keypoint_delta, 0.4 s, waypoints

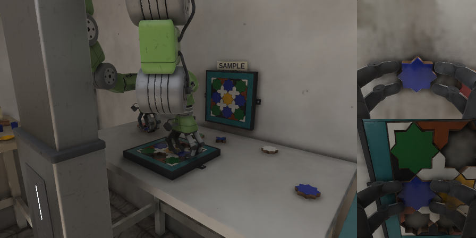R 18 337 784, 0 100 0, -73 0 69, 37, tips 18 -27 130, 18 27 130, -18 26 130, -18 -26 130. L -153 354 1144, 0 100 0, -61 0 79, 47, tips 18 31 130, 18 -31 130, -18 -31 130, -18 32 130. Base. Camera 362, 0 25 97, 100 1 0

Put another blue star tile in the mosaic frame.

R500499501503501496497501502t500499500i500501500m500501500r500499500 L500500500506500492493500508t500494500i500505500m500505500r500495500 B500500500
